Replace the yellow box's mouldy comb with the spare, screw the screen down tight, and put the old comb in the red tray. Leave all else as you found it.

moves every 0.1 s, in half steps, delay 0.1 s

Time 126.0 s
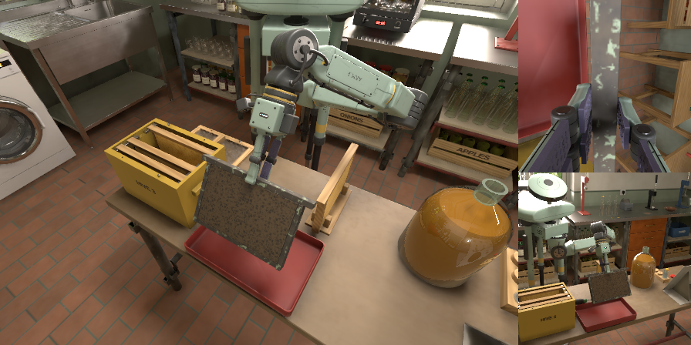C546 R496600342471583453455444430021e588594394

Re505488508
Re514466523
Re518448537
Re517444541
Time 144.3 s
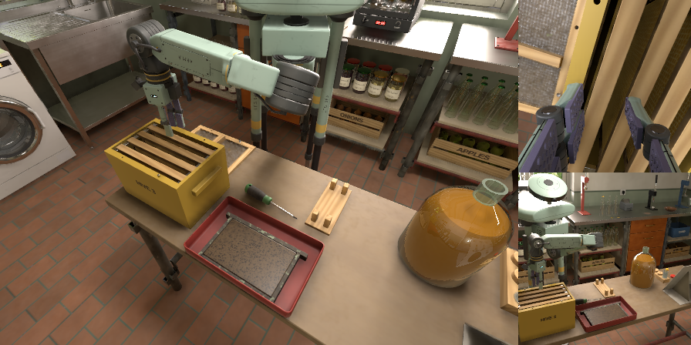C546 R433617413500600500483499401043e515570376

R528496588502410500533e476502504
R527506582502408498500e472510500
R524526567502410498500e468524494
R517546547502418500500e471536488
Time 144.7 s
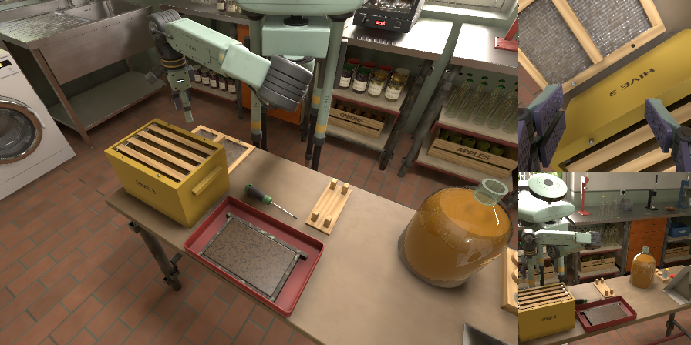C546 R439616430500600499542500409073e511568377

R508570528502432500500e481534487
R503582510502450498500e483548485
R502580504500470500500e485556483
R500572500500486500500
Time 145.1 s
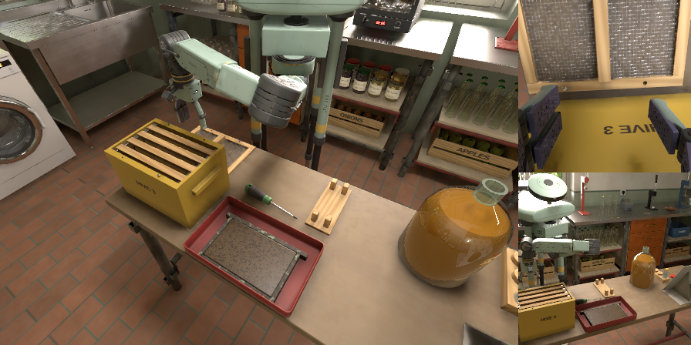C546 R441633437501600500583499444080e506576374

R500552500
R500530500
R500514500
hold
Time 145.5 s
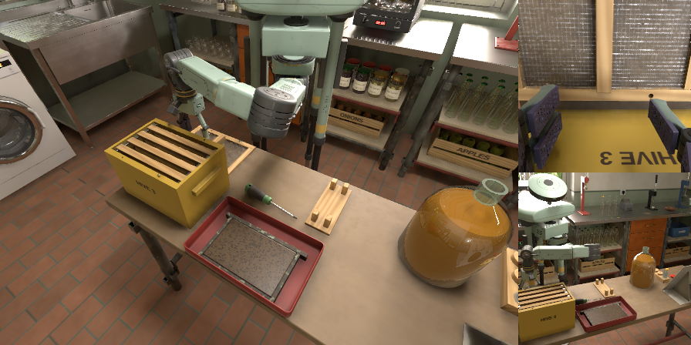C546 R441643437501600500585499447080e504583373

hold
R507502510
R513508519500500500464
R520514533
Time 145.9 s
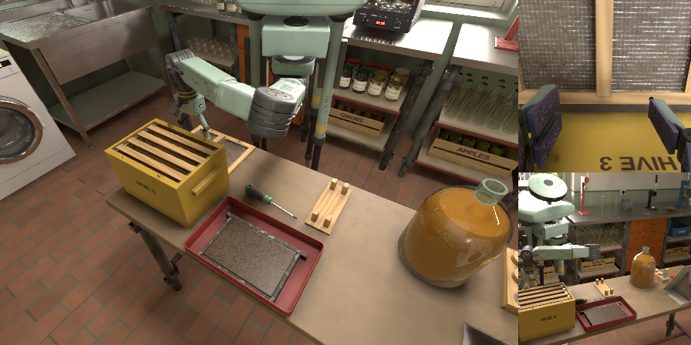C546 R442643438501600500585499447080e504583373

R527522544
R529532544
R525540538e478514499
R516546525
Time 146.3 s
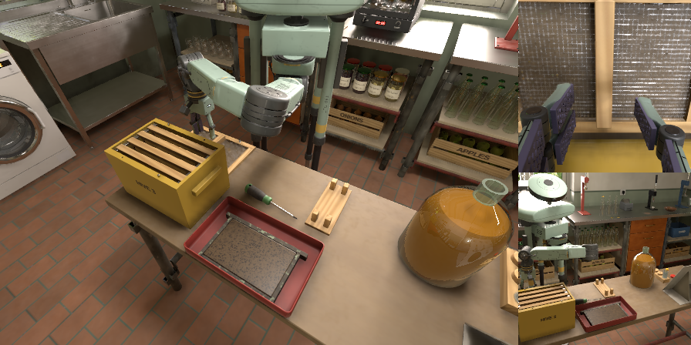C546 R448649447500600499585499447051e500582374

R507552512
R502552502
R500546500
R500538500500502502500
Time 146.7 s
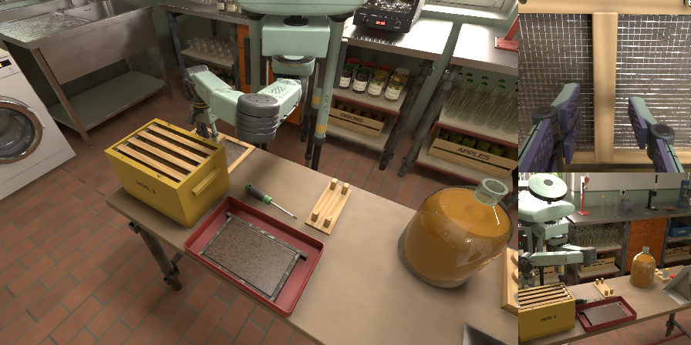C546 R449660449501600500585499447044e496586374

R500530500
R502518500
R500508500
R500504500
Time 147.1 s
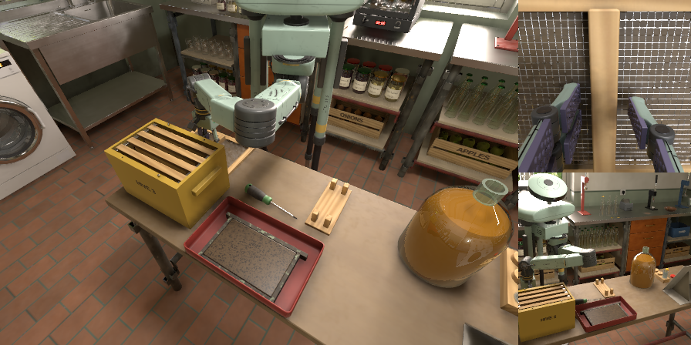C546 R449666450500600500584500446044e495589373

hold
hold
R500500500500500500468
hold
hold
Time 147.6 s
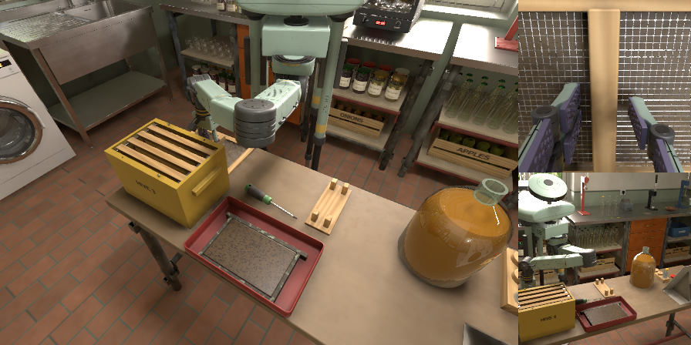C546 R449666450500600500584500446043e495590373

hold
hold
hold
hold
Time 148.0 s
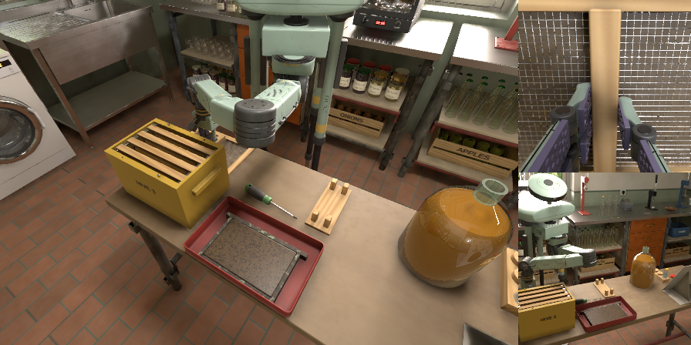C546 R449666450500600500584500446022e495590373

hold
hold
hold
hold
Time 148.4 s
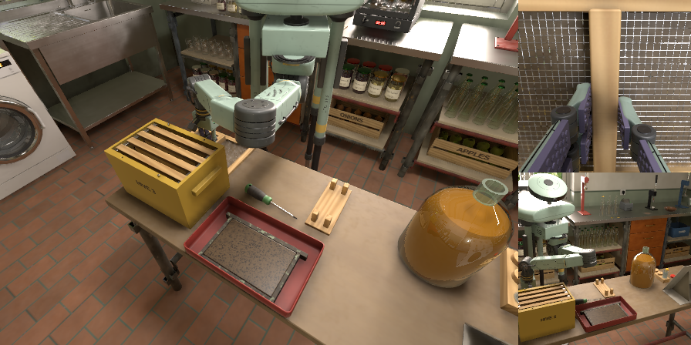C546 R449666450500600500584500446021e495590373

hold
R500490500
R500482500
R500474500
R500466500
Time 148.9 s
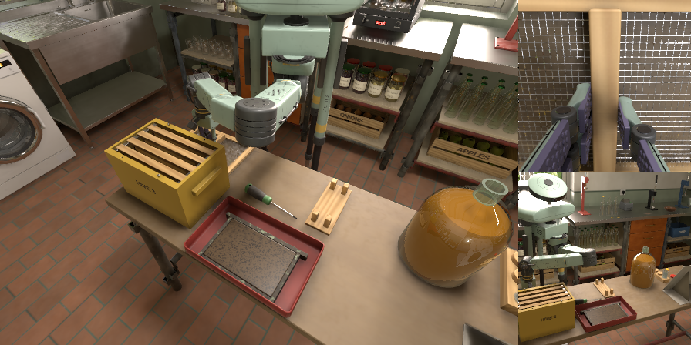C546 R449665450500600500584500446021e496589373

R500446500
R500426500
R498408500500498500500e516466505
R500396500e514466507
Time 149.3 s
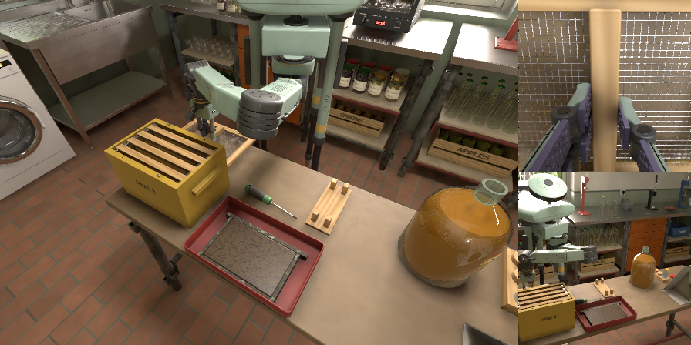C546 R449653450500600500584500446021e498583374

R500394500e513464509
R500392500500500498500
R498396496
R493406486
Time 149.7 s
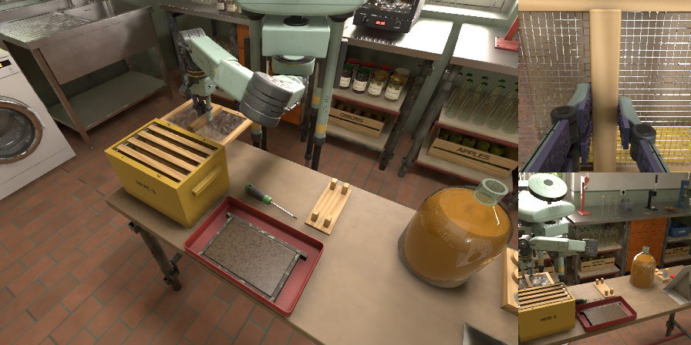C546 R449629450500600500585500447021e502575376

R486426467e512488501
R476448447
R467472426
R462490410
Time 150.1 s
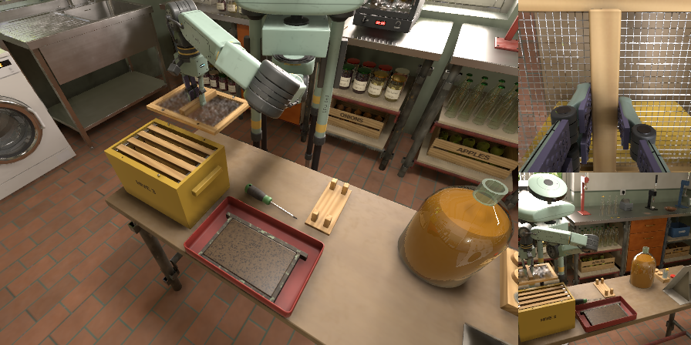C546 R446613443500600500585500447021e505571377

R459498402e517528485
R455500399e511530485
R455502401e509518491
R457502403498498500500e518490501
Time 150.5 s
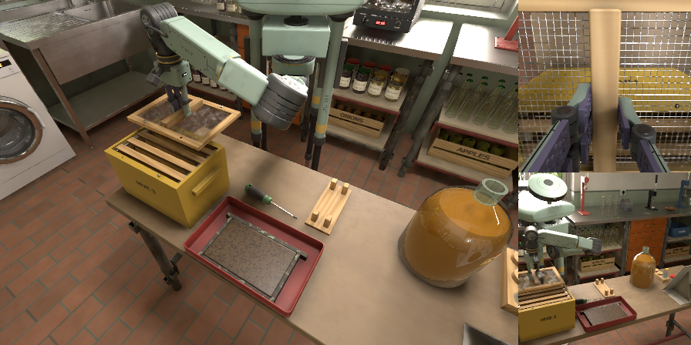C546 R437611422501600501585500447021e509577373

R462506410e514486503
R467508420
R474516446
R484520465
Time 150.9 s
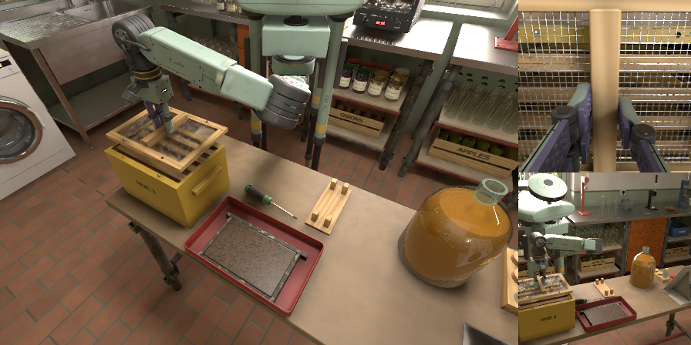C546 R429612402501600501585499447021e510577373

R491518485
R498514496
hold
hold
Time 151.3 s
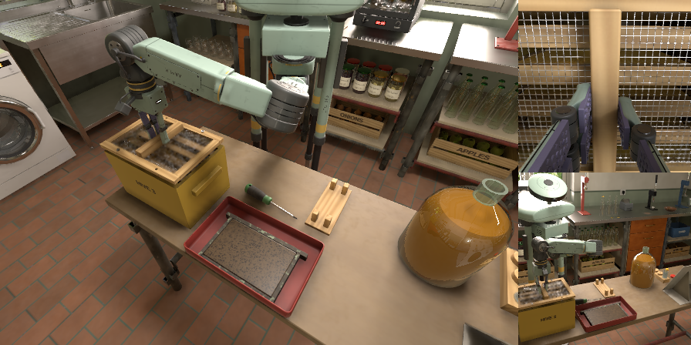C546 R427616398501600500585499447021e510579373

hold
R498502500
R498504498
R500506498
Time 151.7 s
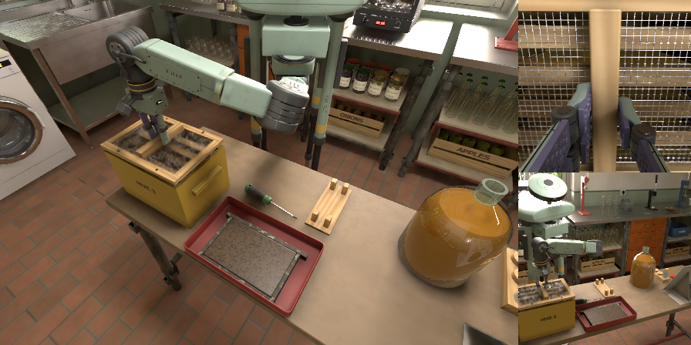C546 R427617398501600500585499447021e510579373

R500506500
R500510500
R500512500
R500512500
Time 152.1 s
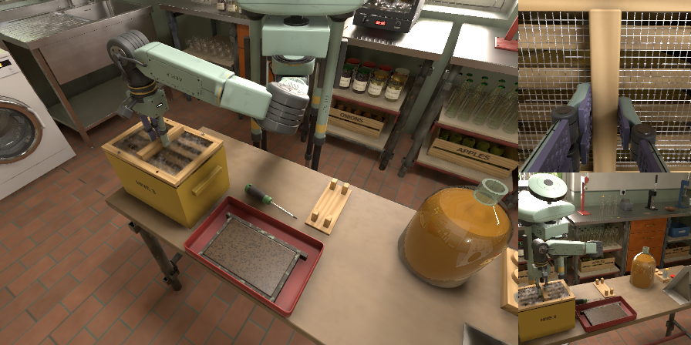C546 R427619398501600500585500447021e510580372

R500508500
R500504500
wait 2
R500504500502500500523
hold
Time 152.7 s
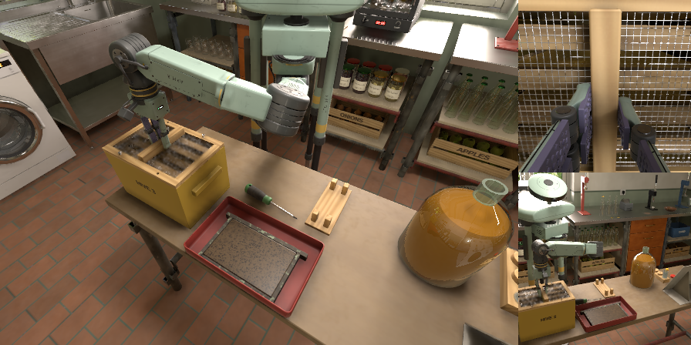C546 R427620398500600499585500447021e511581372

hold
hold
hold
hold
